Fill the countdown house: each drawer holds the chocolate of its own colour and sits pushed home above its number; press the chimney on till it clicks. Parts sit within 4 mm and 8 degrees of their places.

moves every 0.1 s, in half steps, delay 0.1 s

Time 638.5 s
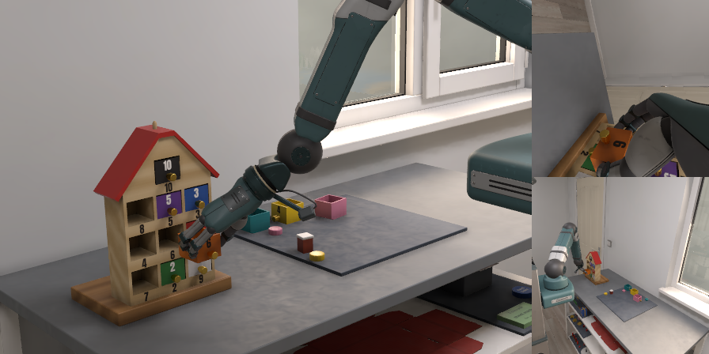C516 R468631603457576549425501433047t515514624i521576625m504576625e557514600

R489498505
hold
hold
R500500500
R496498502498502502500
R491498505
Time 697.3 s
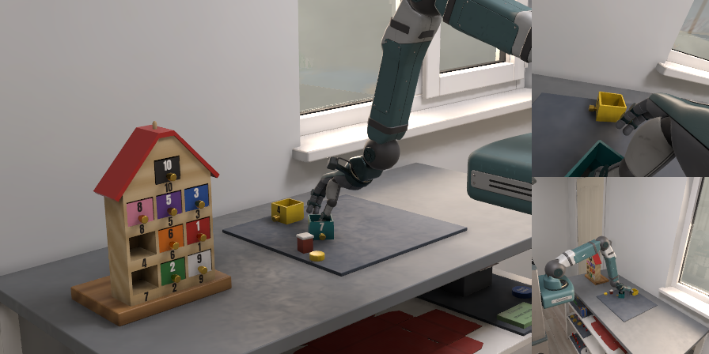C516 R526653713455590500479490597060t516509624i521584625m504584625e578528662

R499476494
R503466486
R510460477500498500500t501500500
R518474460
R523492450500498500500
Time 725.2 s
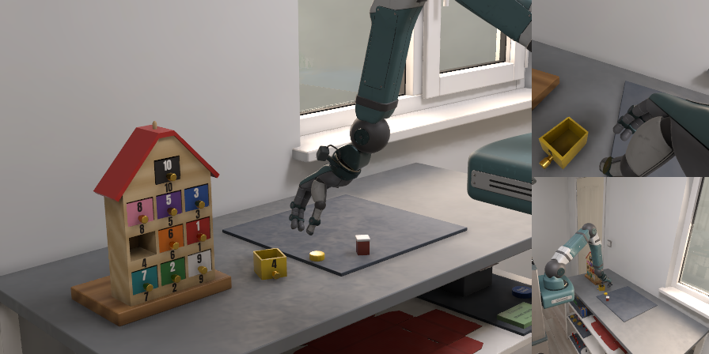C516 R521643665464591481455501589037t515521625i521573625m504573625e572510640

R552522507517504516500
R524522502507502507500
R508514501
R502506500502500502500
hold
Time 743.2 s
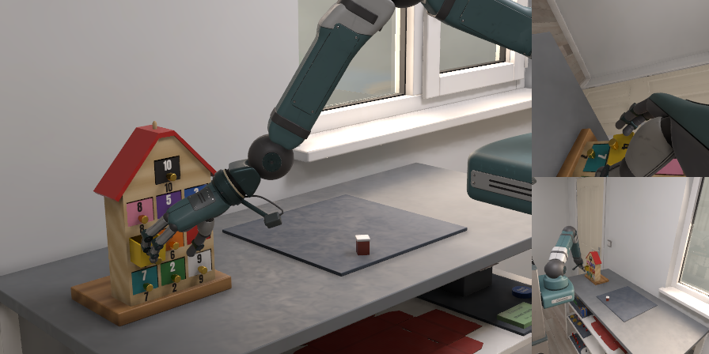C516 R457631598460584537417484446059t515510625i521583625m504583625e554519598

R491500515500502500500
R487500515500502500500
R482500520500504500500
R477500526500504500500
R482500522500504500500
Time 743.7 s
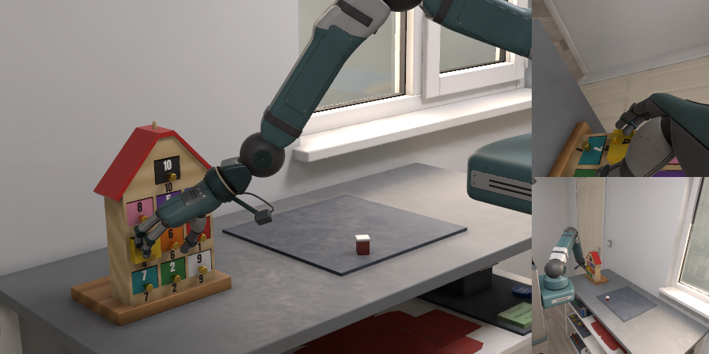C516 R453631603461584538415484449059t515510625i521583625m504583625e552522601

R489498515
hold
R500500502
hold
hold
R517500494498500500500t500505500i500495500m500495500
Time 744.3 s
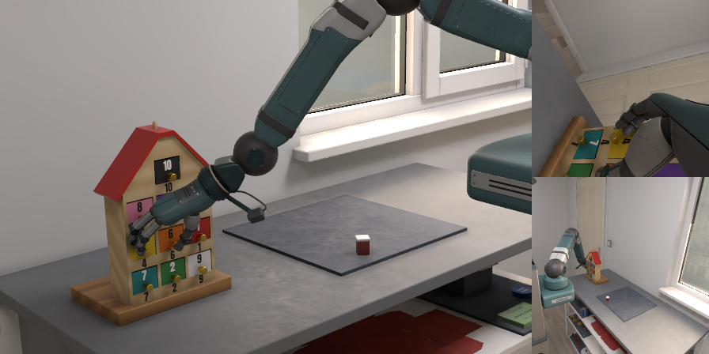C516 R451631605461584539415484450058t515510625i521583625m504583625e552523602

R535500487494502499500
R564496504484512500500t501500500i500499500m500499500
R588496528474526500500t501504500i500497500m500499500
R598496549466534499500t500502500i500499500
R596496563464540499500t500505500i500497500m500498500
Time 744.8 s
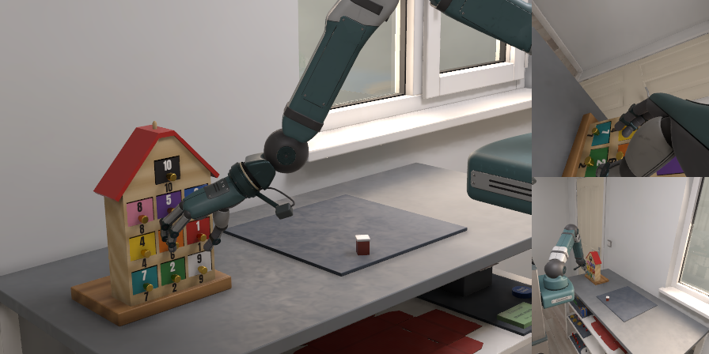C516 R470631609467590529408477468049t515515625i521578625m504579625e558513604

R594498571462544500500t500501500i500501500m500499500
R591498575462546502500i500501500
R591500577464546503500t500499500i500501500
R593504579463548505500
R593508579465550505500
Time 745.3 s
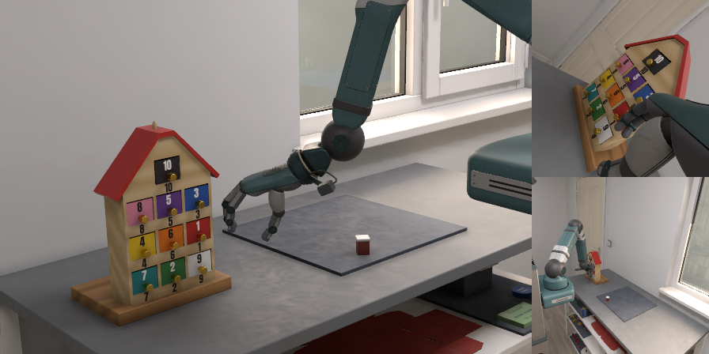C516 R495631627472596508406471518048t515516625i521578625m504578625e565505615

R593508579465550507500
R593512577465552509500
R593514575467552509500
R593518575469552511500
R593520575469554513500
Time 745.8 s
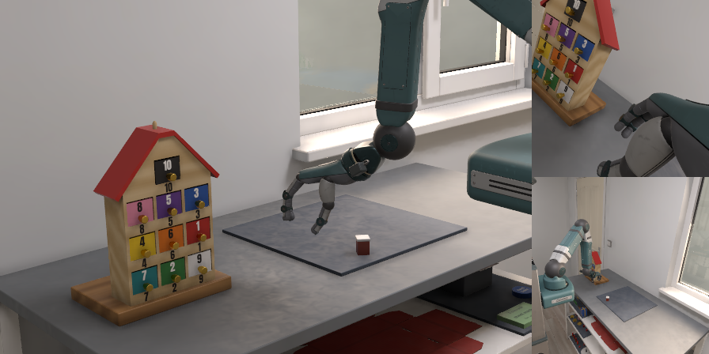C516 R517633643465593493425476562048t515516625i521578625m504578625e569504625

R591524575470554515500
R592524573470556515500
R592526571472556517500
R590528567474554518500
R577530558478546516500
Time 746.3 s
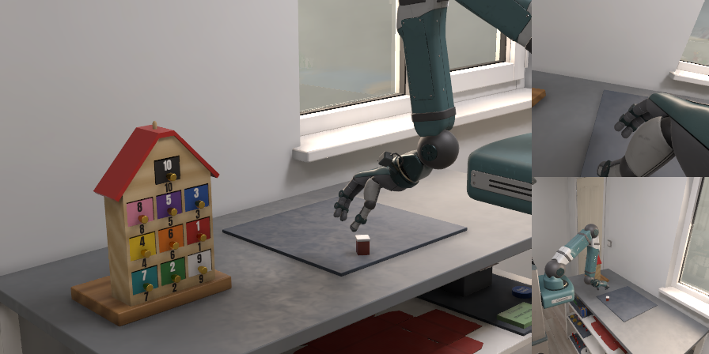C516 R542640662445583491474493596048t515516625i521578625m504578625e575512646

R562528546485538513500
R541524532491524507500
R522518518496512504500
R509510509
R504502504500502500500
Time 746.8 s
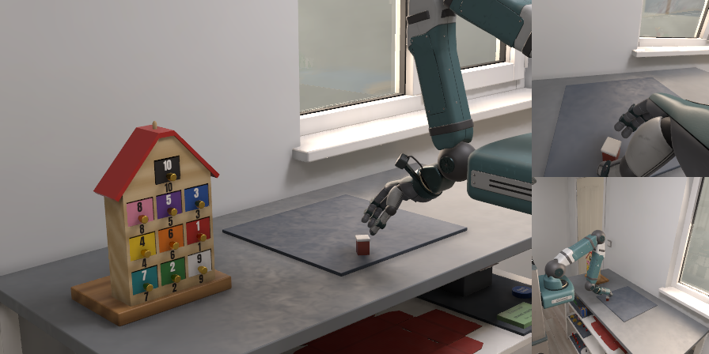C516 R551645669438578496493500600048t515516625i521578625m504578625e577519655

hold
R502500500
R500502502
R489506511
R478514520
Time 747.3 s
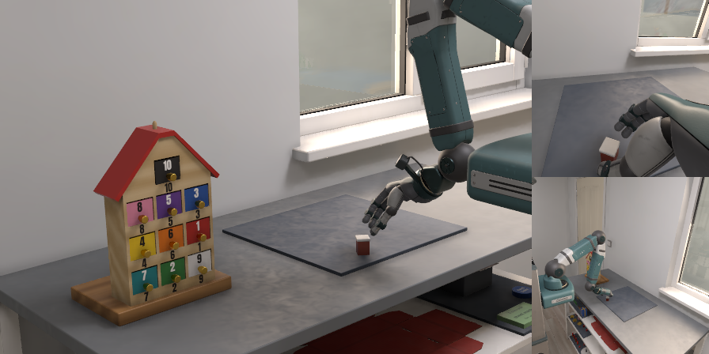C516 R550646671438578496494500600048t515516625i521578625m504578625e577520655

R480532520
R489546513
R495540506
R500528502t500505500i500495500m500495500
hold
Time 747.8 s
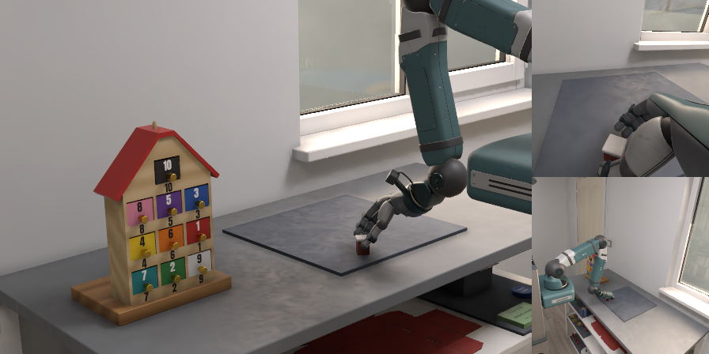C516 R547655673438578496493500600046t515516625i521577625m504577625e574529659

Rt500505500i500495500m500495500
R500500500t500505500i500495500m500495500
Rt500504500i500495500m500495500
Rt500504500i500495500m500495500
Rt500505500i500495500m500495500
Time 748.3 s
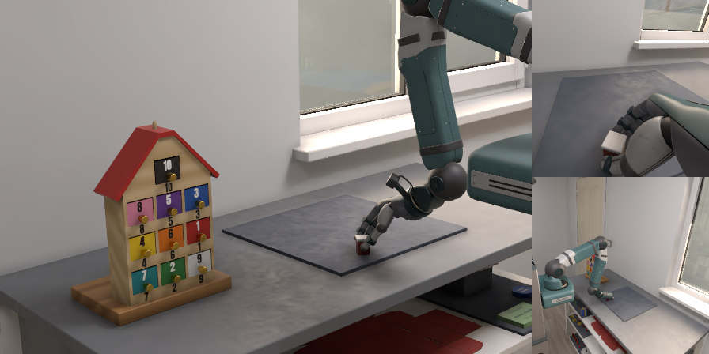C516 R547655674438578496493500600031t515523625i521570625m504569625e574529659

Rt500505500i500495500m500495500
Rt500505500i500495500m500495500
Rt500505500i500495500m500495500
Rt500502500i500499500m500499500
Rt500513496i499493498m500497498
Rt502524491i499487495m500493496
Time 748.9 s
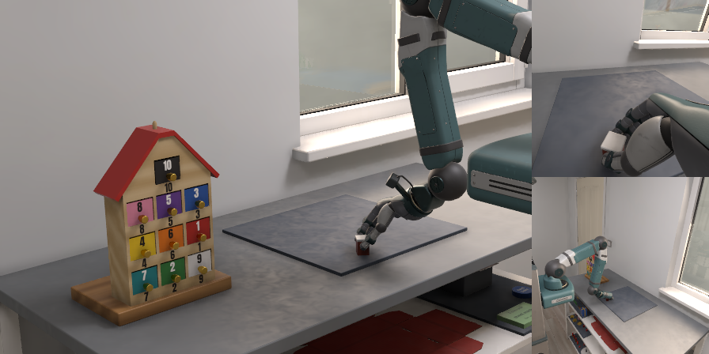C516 R547655674438578496493500600022t516527625i521564626m504564626e574529659

Rt503530488i499482493m500490496
R500496500t503528489i499482493m500490496
R496480500500498500500t503528489i499481493m500489496
R488458495500496500500
R467432483500490500500
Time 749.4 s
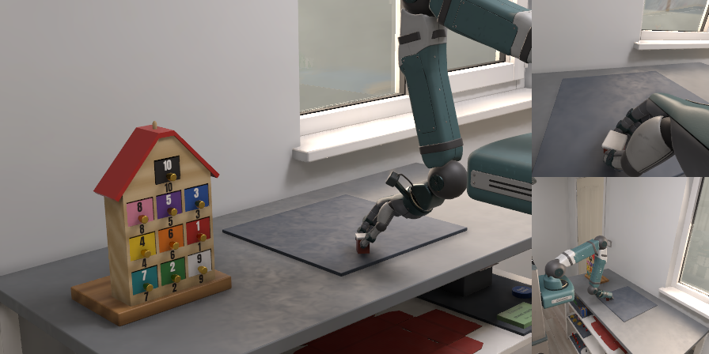C516 R547652673438578496493500600018t516530624i520563625m504563625e575524657

R446412473500484500500
R429406463500480500500
R420406458500478500500
R414410456500478500500
R410412455500478500500
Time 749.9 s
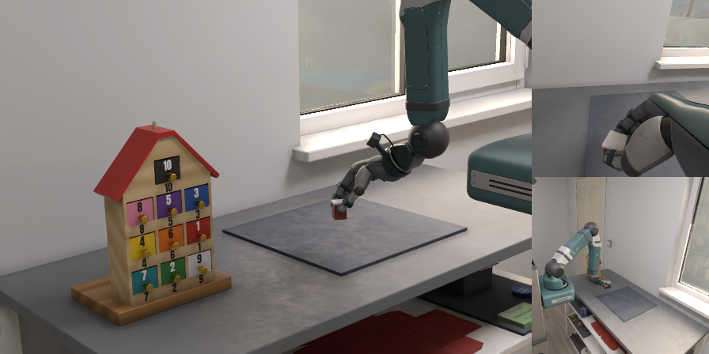C516 R530629665440579486477499597018t516530624i520563625m503563625e580500636

R410414453500478500500
R408416451500480500500
R406418449498480500500
R404418449500480500500t502528489
R404420449500482500500
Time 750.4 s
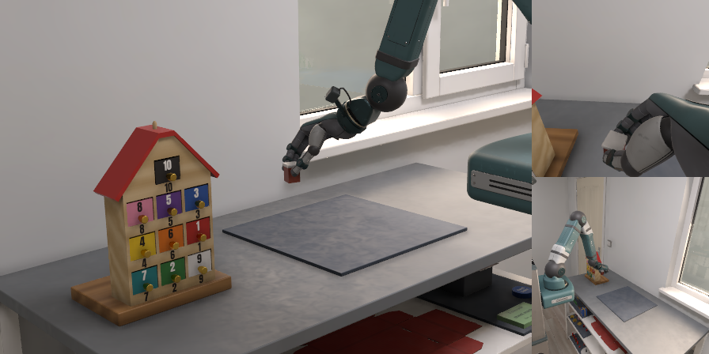C516 R506606652444579475459500591018t516530624i520563625m503563625e588489620

R404422449500482500500
R404424449500484502500
R402424449500484502500
R401428446500484500500
R401430446500486500500
